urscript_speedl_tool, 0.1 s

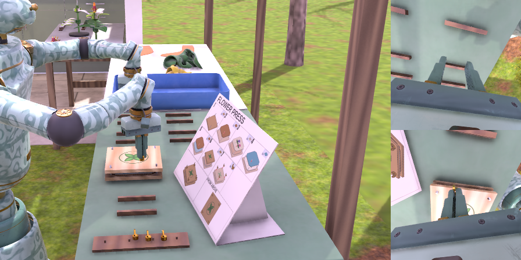R -155 636 1404, 0 100 0, -89 0 -47, 3. L -232 633 1858, 0 100 0, -99 0 -11, 39. Base. Camera 735, 1 37 93, 100 -2 0

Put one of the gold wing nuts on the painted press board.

speedl(in_tool([-0.214, -0.182, 0.001, 0.02, 0.02, -0.68]), a=5) # right
rq_move(255) # right
speedl(in_tool([0.000, 0.000, 0.000, 0.00, 0.00, 0.00]), a=5) # left
rq_move(164) # left
set_base([0.000, 0.000, 0.00])
